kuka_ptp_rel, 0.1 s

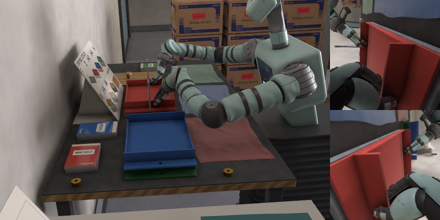R joints 35 72 -5 89 126 -76 -73, 591 -389 867, 60 -1 -80, 2 100 0, 0, tips 13 33 104, 17 45 105, 2 45 105. L joints 84 29 -57 94 68 -66 -5, 591 -95 868, 60 -2 -80, 2 100 -1, 0, tips 14 -33 104, 18 -45 105, 6 -45 105. Torso joints 139. Base. Camera 621 1337 1444, -5 -92 -39, -100 6 -3

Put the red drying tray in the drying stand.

R: PTP_REL {A1 -0.06, A2 -0.31, A3 -0.11, A4 -0.16, A5 -0.26, A6 0.13, A7 -0.27}
L: PTP_REL {A1 -0.28, A2 -0.06, A3 -0.09, A4 -0.06, A5 -0.32, A6 0.25, A7 -0.12}
L: GRIP(0.5)
